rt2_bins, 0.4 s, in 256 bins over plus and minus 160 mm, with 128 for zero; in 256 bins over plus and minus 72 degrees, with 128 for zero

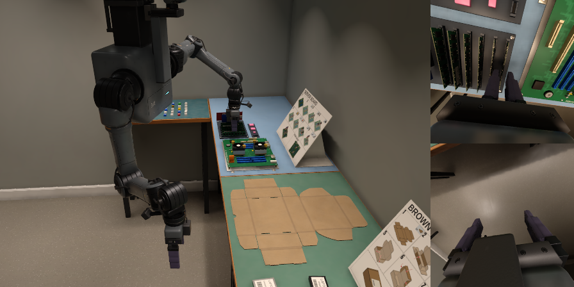R 313 -447 99, 0 0 -100, 24 -97 0, 94. L 243 601 58, 0 0 -100, 34 -94 0, 18. Base. Camera 673 -1230 897, -25 86 -45, 96 28 -1

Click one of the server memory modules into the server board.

0 128 128 128 128 128 128 0 129 128 110 128 128 128 207 128 128 128
